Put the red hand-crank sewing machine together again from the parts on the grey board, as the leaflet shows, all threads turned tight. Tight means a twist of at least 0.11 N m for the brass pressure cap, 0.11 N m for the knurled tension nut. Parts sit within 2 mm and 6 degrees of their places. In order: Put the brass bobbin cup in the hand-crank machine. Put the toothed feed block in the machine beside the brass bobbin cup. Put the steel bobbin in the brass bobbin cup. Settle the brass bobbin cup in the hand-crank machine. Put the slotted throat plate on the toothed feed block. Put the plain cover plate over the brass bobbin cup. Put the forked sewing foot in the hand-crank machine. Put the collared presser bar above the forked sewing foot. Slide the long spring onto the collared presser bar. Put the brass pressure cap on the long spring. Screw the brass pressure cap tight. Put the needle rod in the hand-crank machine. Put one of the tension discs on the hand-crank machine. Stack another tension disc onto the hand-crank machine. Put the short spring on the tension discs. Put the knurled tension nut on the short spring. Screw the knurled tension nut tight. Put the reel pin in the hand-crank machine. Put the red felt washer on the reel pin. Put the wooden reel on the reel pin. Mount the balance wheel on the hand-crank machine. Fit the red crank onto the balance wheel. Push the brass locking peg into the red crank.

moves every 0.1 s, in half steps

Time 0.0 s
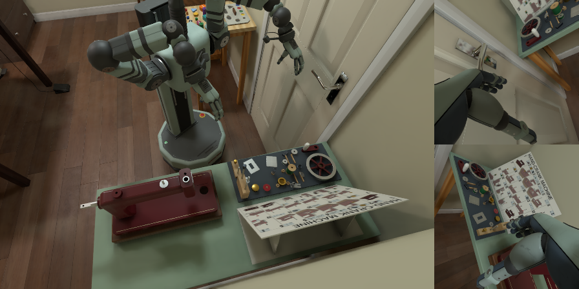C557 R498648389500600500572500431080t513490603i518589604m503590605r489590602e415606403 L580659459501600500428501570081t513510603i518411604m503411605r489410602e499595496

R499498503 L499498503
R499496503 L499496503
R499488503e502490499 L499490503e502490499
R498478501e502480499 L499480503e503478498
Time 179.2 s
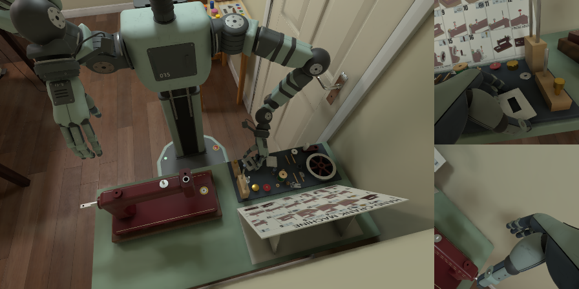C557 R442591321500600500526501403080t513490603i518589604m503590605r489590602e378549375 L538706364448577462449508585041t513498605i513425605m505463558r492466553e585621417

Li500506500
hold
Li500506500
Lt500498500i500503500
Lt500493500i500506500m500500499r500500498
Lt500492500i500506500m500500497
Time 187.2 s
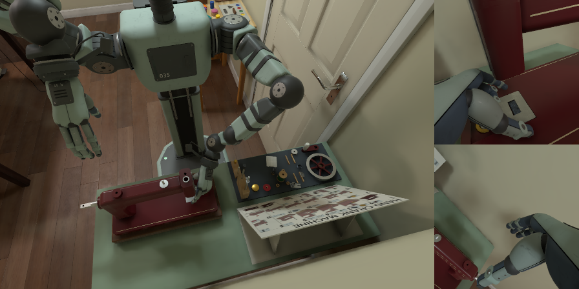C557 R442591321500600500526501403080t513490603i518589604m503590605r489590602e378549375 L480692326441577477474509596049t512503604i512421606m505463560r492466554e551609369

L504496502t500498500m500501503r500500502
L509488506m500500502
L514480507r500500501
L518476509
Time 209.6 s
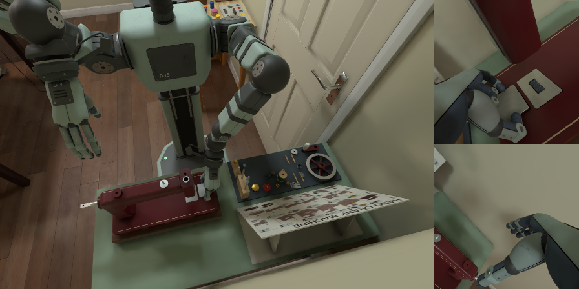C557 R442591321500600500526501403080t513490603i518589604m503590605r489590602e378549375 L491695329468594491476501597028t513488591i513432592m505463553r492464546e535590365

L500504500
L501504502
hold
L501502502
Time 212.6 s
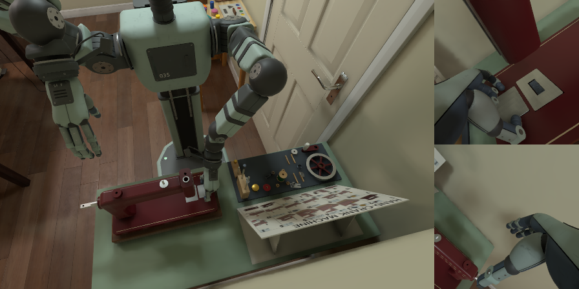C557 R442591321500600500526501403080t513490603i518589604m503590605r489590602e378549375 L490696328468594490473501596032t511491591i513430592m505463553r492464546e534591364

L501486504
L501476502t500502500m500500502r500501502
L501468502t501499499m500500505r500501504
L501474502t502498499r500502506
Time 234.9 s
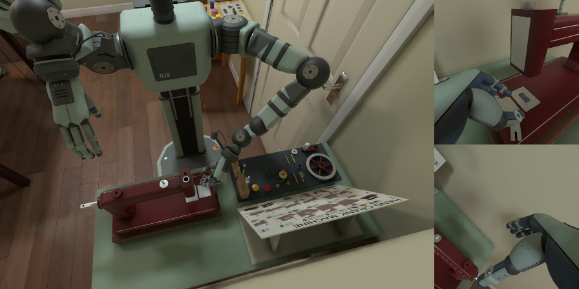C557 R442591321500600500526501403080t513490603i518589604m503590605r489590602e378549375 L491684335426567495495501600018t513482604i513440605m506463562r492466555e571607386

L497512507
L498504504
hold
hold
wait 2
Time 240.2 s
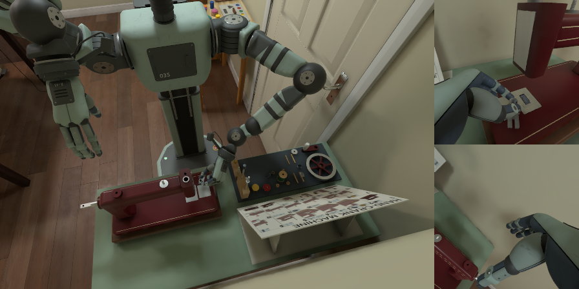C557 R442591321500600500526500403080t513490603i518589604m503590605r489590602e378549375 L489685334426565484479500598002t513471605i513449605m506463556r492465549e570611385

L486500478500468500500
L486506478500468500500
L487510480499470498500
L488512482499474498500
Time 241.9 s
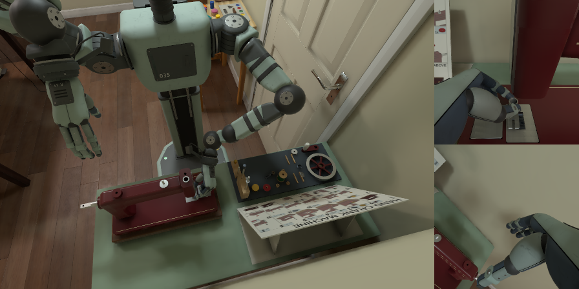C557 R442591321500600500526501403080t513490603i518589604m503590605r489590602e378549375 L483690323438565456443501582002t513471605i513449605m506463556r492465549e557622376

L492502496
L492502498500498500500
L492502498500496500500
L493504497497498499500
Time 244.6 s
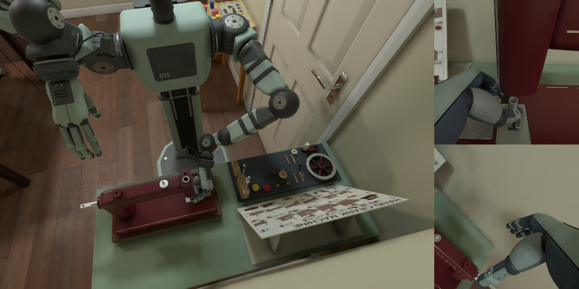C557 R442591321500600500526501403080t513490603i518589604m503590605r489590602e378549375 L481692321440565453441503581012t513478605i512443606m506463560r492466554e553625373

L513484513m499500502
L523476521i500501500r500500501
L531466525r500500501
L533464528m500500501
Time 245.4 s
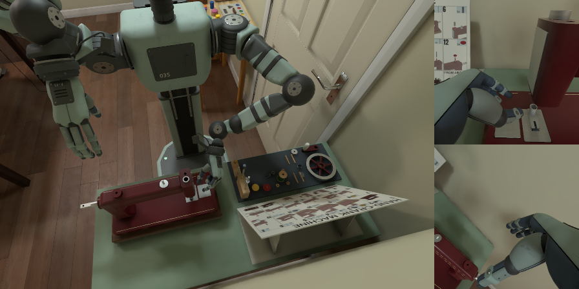C557 R442591321500600500526500403080t513490603i518589604m503590605r489590602e378549375 L490682328440565453441503580012t513478605i512443606m505464562r492466555e562615377

hold
L502498503
L509484503501504494500
L520470501502510489500
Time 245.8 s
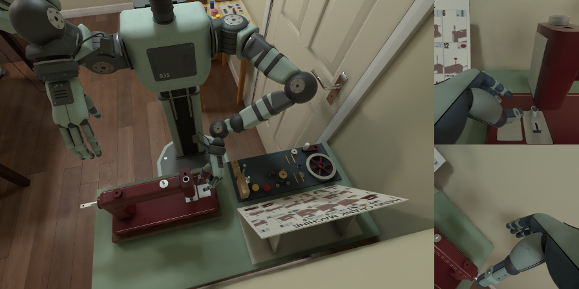C557 R442591320500600501526501403080t513490603i518589604m503590605r489590602e378549375 L492680328441567455443504582012t513478605i513443606m505464562r492466555e563613379

L526464502503514483500
L528460503506516479500
L530460502506518477500
L532462501506520472500
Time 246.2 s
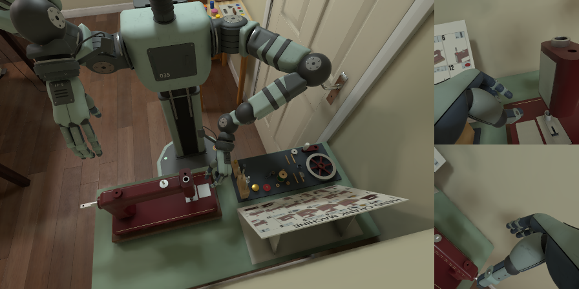C557 R442591321500600500526501403080t513490603i518589604m503590605r489590602e378549375 L498671328447577465455509589012t513478605i513443606m505464562r492466555e570603386

L531464499507522471500
L531466499507522471500e505448518
L531468499507520471500
L531470499507520474500
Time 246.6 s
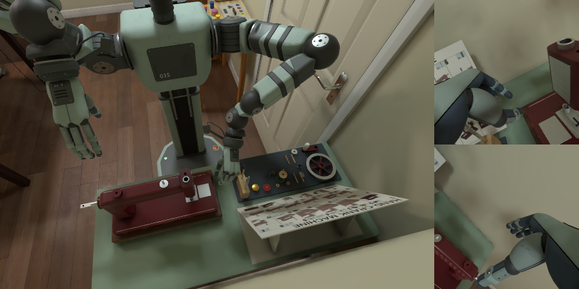C557 R442591321500600501526501403080t513490603i518589604m503590605r489590602e378549375 L506664328460589477472512595012t513478605i513444606m505464562r492466555e572591390

L532472498506522472500
L534476497507520471500
L537482497507520471500
L539488501507522474500
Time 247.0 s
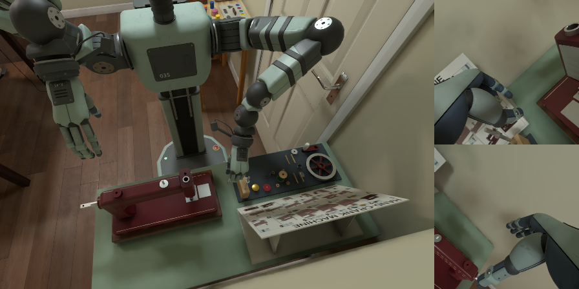C557 R442591321500600500526501403080t513490603i518589604m503590605r489590602e378549375 L514660327477596487490511599012t513478605i513444606m505464562r492466555e572583394

L543492503507520474500
L545496506507518474500
L542498508504518478500
L540498509504514481500
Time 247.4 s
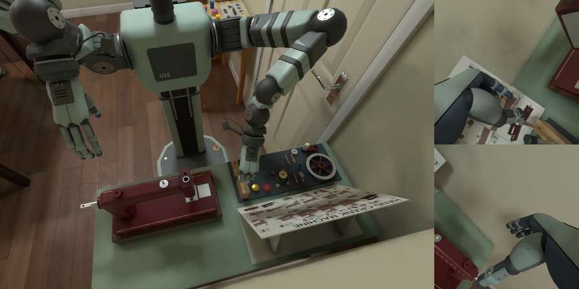C557 R442591321500600500526501403080t513490603i518589604m503590605r489590602e378549375 L524660329493600493506507600012t513478605i513444606m505464562r492466555e573580398

L537500509504510485500
L529498507502508489500
L516500506
L504498502501502497500
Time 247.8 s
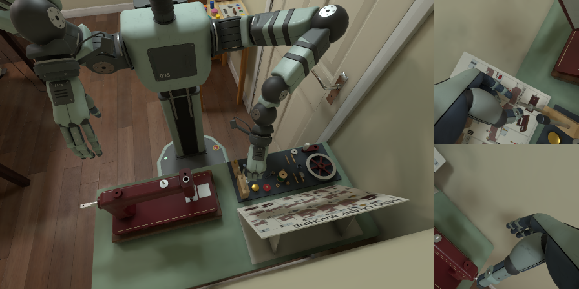C557 R442591321500600500526501403080t513490603i518589604m503590605r489590602e378549375 L530660330500600495511505599012t513478605i513444606m505464562r492466555e575579401

L498498501
hold
L498500501
L497506499
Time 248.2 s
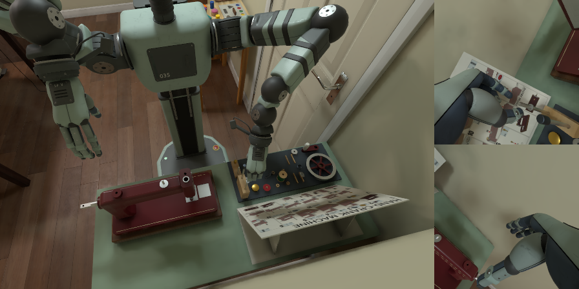C557 R442591321500600500526501403080t513490603i518589604m503590605r489590602e378549375 L530660330500600495511505599012t513478605i513444606m505464562r492466555e575579401

L496514498498500501500
L496520498e502518489
L500522500e503520491
L501518502e503516493
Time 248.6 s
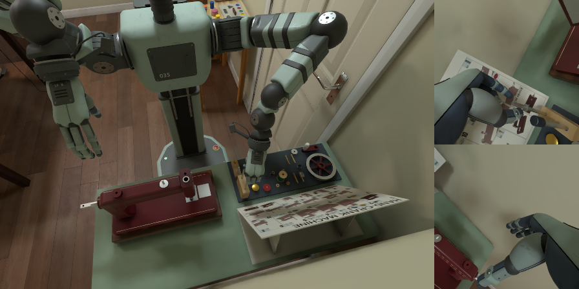C557 R442591321500600500526501403080t513490603i518589604m503590605r489590602e378549375 L530664329500600495511505599012t513478605i513444606m505464562r492466555e575582399

L499512503
L498506504
hold
hold
hold
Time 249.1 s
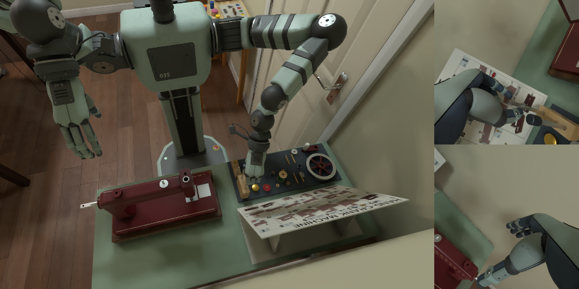C557 R442591321500600500526501403080t513490603i518589604m503590605r489590602e378549375 L529666329500600495511505599012t513478605i513444606m505464562r492466555e575583399

L500498500501500502500
L500498500503500501500
L501498502
hold
hold
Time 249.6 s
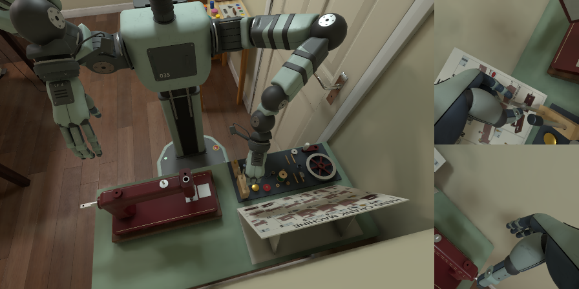C557 R442591321500600500526501403080t513490603i518589604m503590605r489590602e378549375 L530666329500600496511504599012t513478605i513444606m505464562r492466555e575583399

hold
Lt500496500i500505500
Lt500495500i501506500
Lt500495500i501506500
Lt500495500i501507500
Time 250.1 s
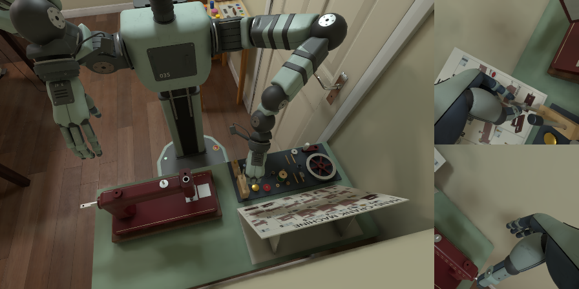C557 R442591321500600500526501403080t513490603i518589604m503590605r489590602e378549375 L530666329500600496511504599004t513473605i513449606m505464562r492466555e575583399

Lt500495500i501506500
Lt500495500i501506500
Lt500495500i501506499
Lt500497499i500504498
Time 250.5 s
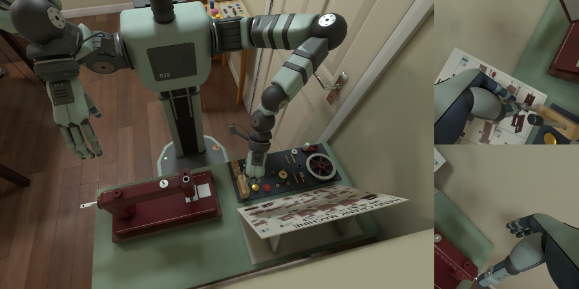C557 R442591321500600500526501403080t513490603i518589604m503590605r489590602e378549375 L530666329500600496511504599000t513470605i514454606m505464562r492466555e575583399

Li500504498m500500498r500500499
Lr500500498
Lm500500498
Lm500500498r500500498
hold
Lt501494498i501505498m500500498r500499498
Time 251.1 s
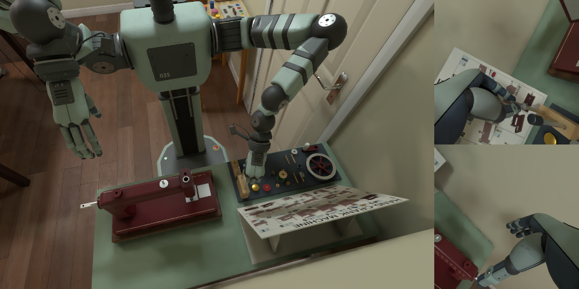C557 R442591321500600500526501403080t513490603i518589604m503590605r489590602e378549375 L530666329500600496511504599000t512470605i514454605m505463559r492466553e575583399

Li501506498m500500498
Lt501494498m500500498r500499498
Lm500500498r500500498
Lr500500498
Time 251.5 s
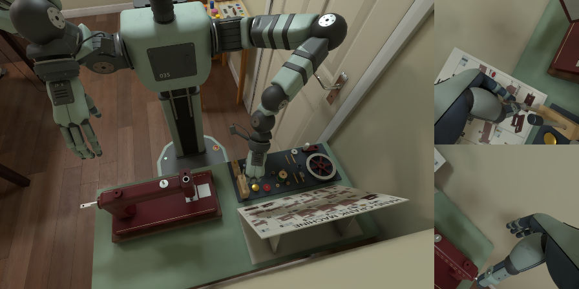C557 R442591321500600500526501403080t513490603i518589604m503590605r489590602e378549375 L530666329500600496511504599000t513470604i514454605m505463557r492465551e575583399

hold
hold
L499496503
L499492503
L498486501
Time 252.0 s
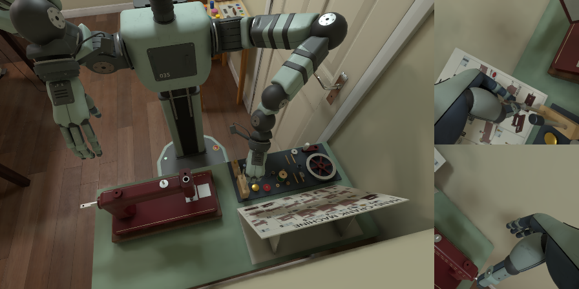C557 R442591321500600500526501403080t513490603i518589604m503590605r489590602e378549375 L530665329500600496511504599000t513470604i514454605m505463557r492465550e575583399

L497478502
L498470504
L499462503
L499456503
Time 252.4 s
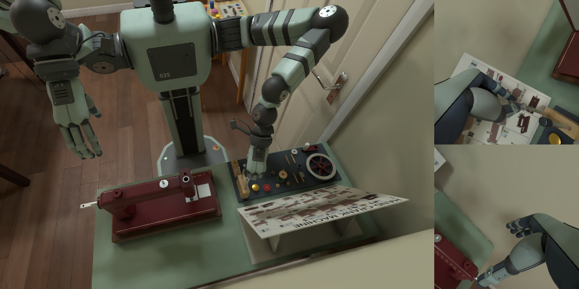C557 R442591321500600500526501403080t513490603i518589604m503590605r489590602e378549375 L530658329500600496511504599000t513470604i514454605m505463557r492465550e575579401

L497450502
L497446502
L498444504
L499440503
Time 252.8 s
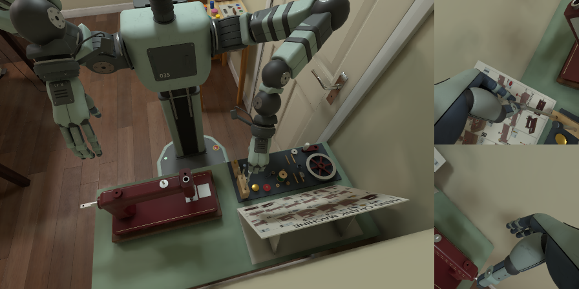C557 R442591321500600500526501403080t513490603i518589604m503590605r489590602e378549375 L529646329499600496511504599000t513470604i514454605m505463557r492465550e574573404

L498438501
L496438501e494480513
L494434502500502500500
L494432502499504498500
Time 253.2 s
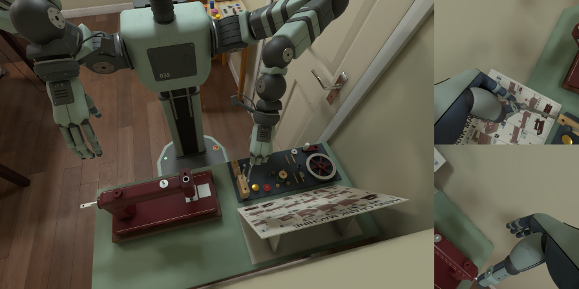C557 R442591321500600501526501403080t513490603i518589604m503590605r489590602e378549375 L529632329499600496512504599000t513470604i514454605m505463557r492465550e572568408

L491428501499506498500
L488428501502508499500
L482424498500508500500
L475428495500508500500
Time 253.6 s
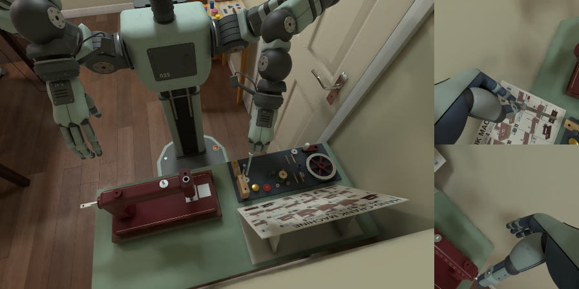C557 R442591321500600500526501403080t513490603i518589604m503590605r489590602e378549375 L525616329499600496518504598000t513470604i514454605m505463557r492465550e569561411

L468432495499510498500
L460438493499512498500
L453448491500512500500
L443460487500512500500
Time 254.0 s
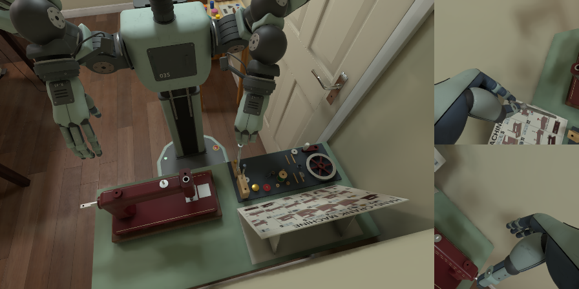C557 R442591321500600500526500403080t513490603i518589604m503590605r489590602e378549375 L516603326500600496526504596000t513470604i514454605m505463557r492465550e562555410

L438470486499512498500e465484468
L433482487500512500500
L429494487500512500500
L428502490500512500500
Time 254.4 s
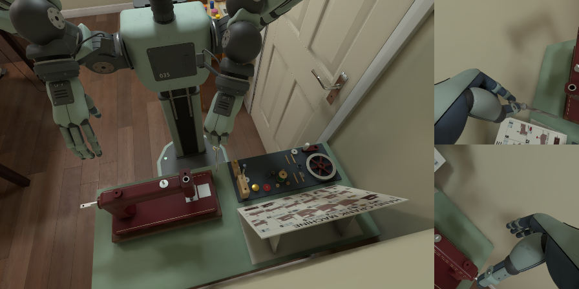C557 R442591320500600500526501403080t513490603i518589604m503590605r489590602e378549375 L501600323500600496535504593000t513470604i514454605m505463557r492465550e553552403

L430506492498510501500
L433510494498508501500
L440510497499508498500
L447510499500506500500
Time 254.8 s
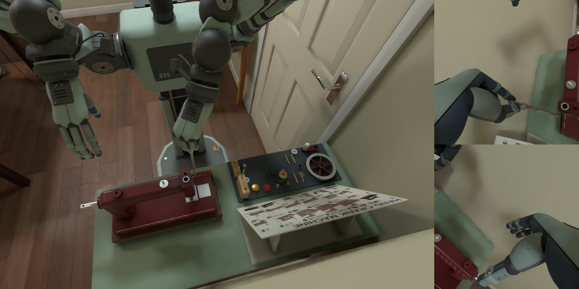C557 R442591321500600500526501403080t513490603i518589604m503590605r489590602e378549375 L487603321500600495541504591000t513470604i514454605m505463557r492465550e545550397

L455510501498504501500
L466508503498504501500
L476506504
L487504502500502500500
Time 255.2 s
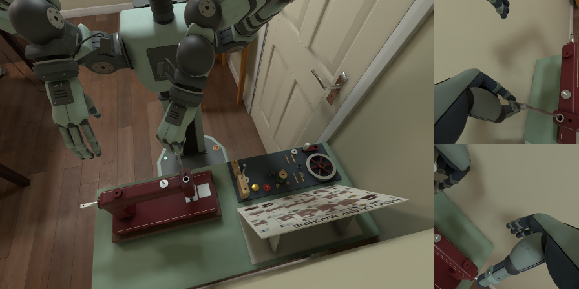C557 R442591321500600500526501403080t513490603i518589604m503590605r489590602e378549375 L479605321500600495543505590000t513470604i514454605m505463557r492465550e540550394

L492502503
hold
hold
hold
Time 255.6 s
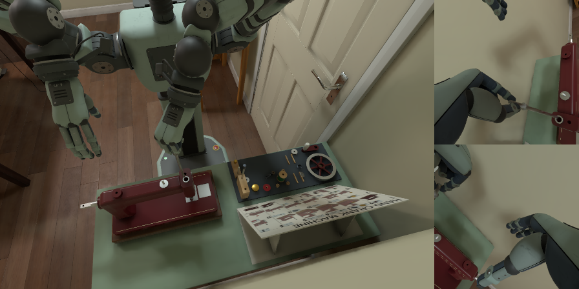C557 R442591321500600500526501403080t513490603i518589604m503590605r489590602e378549375 L479605321500600495544504590000t513470604i514454605m505463557r492465550e539550393

hold
hold
L502498503
hold
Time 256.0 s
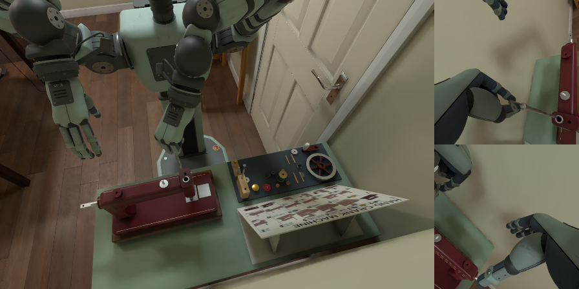C557 R442591321500600501526501403080t513490603i518589604m503590605r489590602e378549375 L479605321500600495544504590000t513470604i514454605m505463557r492465550e539550393

hold
L502500503
L505502504
L505506504
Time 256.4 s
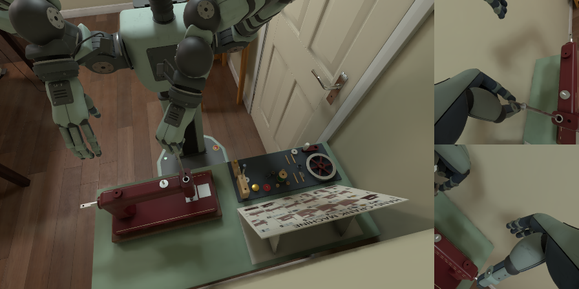C557 R442591321500600500526501403080t513490603i518589604m503590605r489590602e378549375 L479606321500600495544504590000t513470604i514454605m505463557r492465550e540550393

L505508504
L505510504
L504510502
L504508502
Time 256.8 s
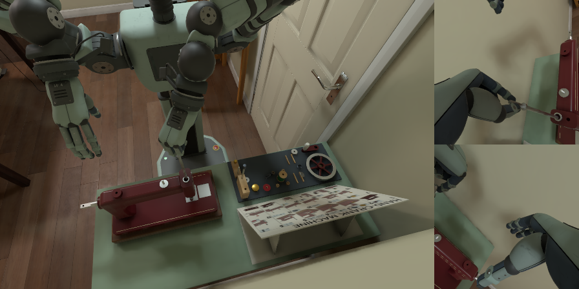C557 R442591321500600501526501403080t513490603i518589604m503590605r489590602e378549375 L480608321500600495544504590000t513470604i514454605m505463557r492465550e541551393

L504506502
L502504503
L501502504
L501502504
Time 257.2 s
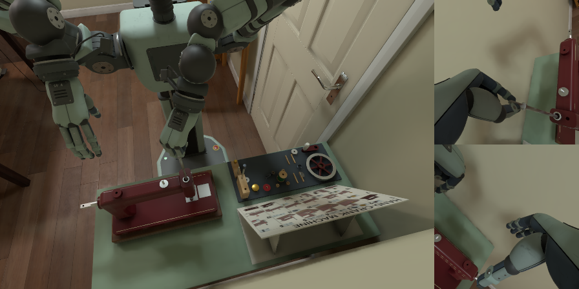C557 R442591321500600501526501403080t513490603i518589604m503590605r489590602e378549375 L480609321500600495544504590000t513470604i514454605m505463557r492465550e541551393

L501504502
L501506502
L499506503e504510492
L501508504
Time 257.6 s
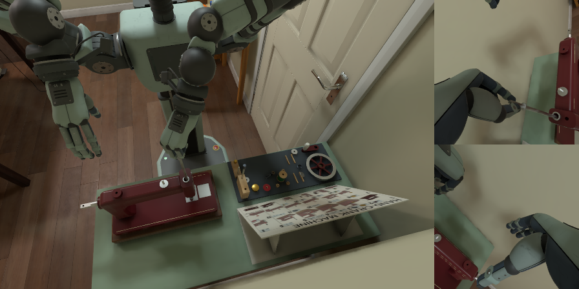C557 R442591321500600501526501403080t513490603i518589604m503590605r489590602e378549375 L480611321500600495544504590000t513470604i514454605m505463557r492465550e542552392

L502510503
L502510503
L502508503
L501508502
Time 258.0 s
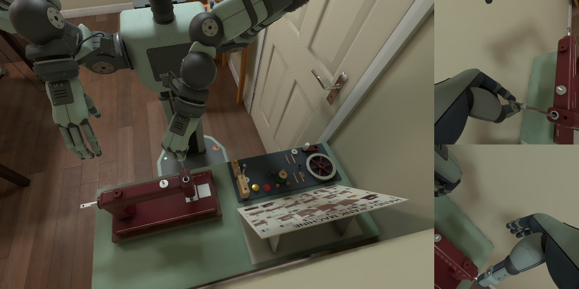C557 R442591321500600500526501403080t513490603i518589604m503590605r489590602e378549375 L481613321500600495544504590000t513470604i514454605m505463557r492465550e542553391

L499508503
L499510503
L501510504
L501510504
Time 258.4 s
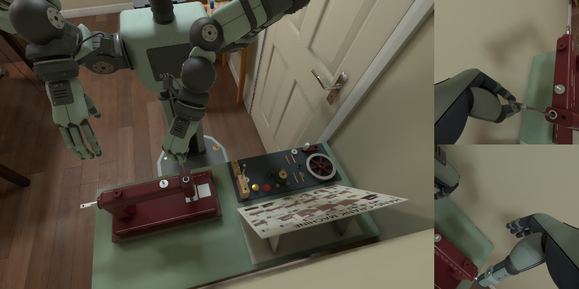C557 R442591320500600500526501403080t513490603i518589604m503590605r489590602e378549375 L480616321500600495544504590000t513470604i514454605m505463557r492465550e542554390

L501508502
L501508502
L502508503
L502508503
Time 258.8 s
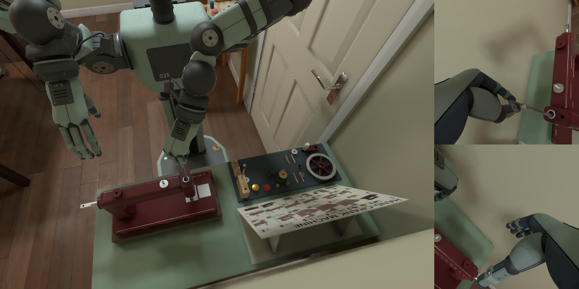C557 R442591320500600500526501403080t513490603i518589604m503590605r489590602e378549375 L480618321500600495544504590000t513470604i514454605m505463557r492465550e543555390

L499506503
L499506503
hold
L502502503
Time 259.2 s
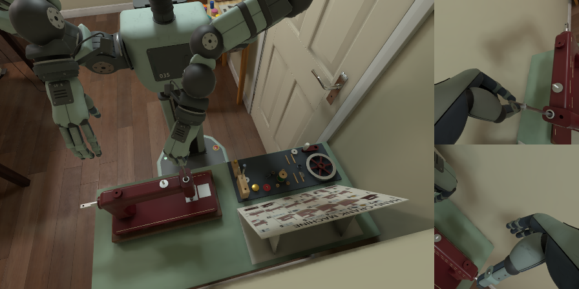C557 R442591321500600501526501403080t513490603i518589604m503590605r489590602e378549375 L480619321500600495544504590000t513470604i514454605m505463557r492465550e543555389

L502502503
L502504503
hold
L499502503
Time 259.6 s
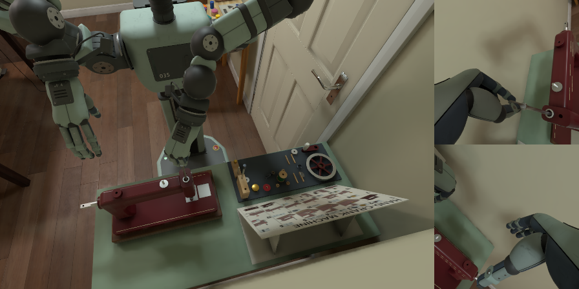C557 R442591321500600500526501403080t513490603i518589604m503590605r489590602e378549375 L481620321500600495544504590000t513470604i514454605m505463557r492465550e543556389

L499504503
hold
L502502503
hold
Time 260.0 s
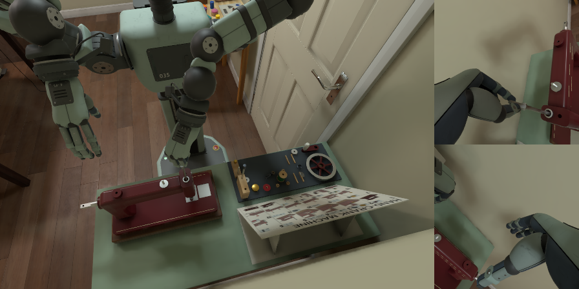C557 R442591321500600501526501403080t513490603i518589604m503590605r489590602e378549375 L481621321500600495544504590000t513470604i514454605m505463557r492465550e543556388

hold
hold
L499510503
L499524503
L499536503
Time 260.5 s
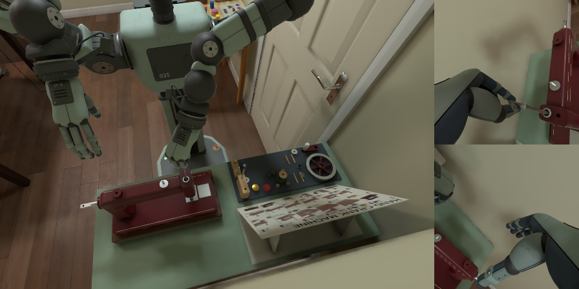C557 R442591321500600500526500403080t513490603i518589604m503590605r489590602e378549375 L480624321500600495544504590000t513470604i514454605m505463557r492465550e543557387

L499540503498500501500
L499542503
L499542503
L499542503
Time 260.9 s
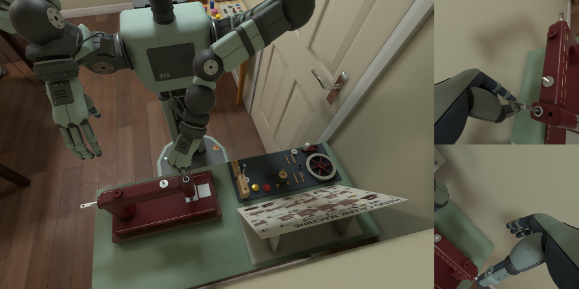C557 R442591320500600501526501403080t513490603i518589604m503590605r489590602e378549375 L480634321500600495544505590000t513470604i514454605m505463557r492465550e543561384

L501540502
L499536503e504524481
L499526503
L502514503
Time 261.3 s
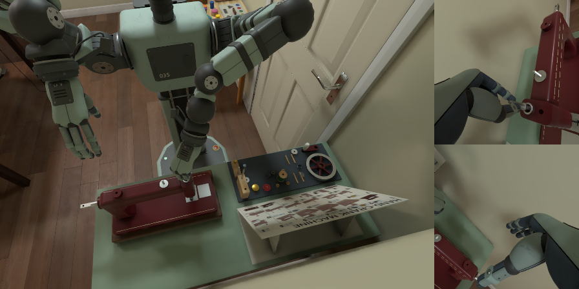C557 R442591320500600500526501403080t513490603i518589604m503590605r489590602e378549375 L480641320500600495544505590000t513470604i514454605m505463557r492465550e543565380

hold
hold
hold
hold
hold
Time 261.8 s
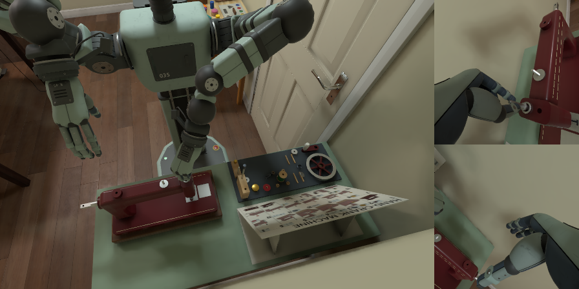C557 R442591321500600500526501403080t513490603i518589604m503590605r489590602e378549375 L480642321500600495544505590000t513470604i514454605m505463557r492465550e544565380

L500498500
hold
hold
hold
L501500504
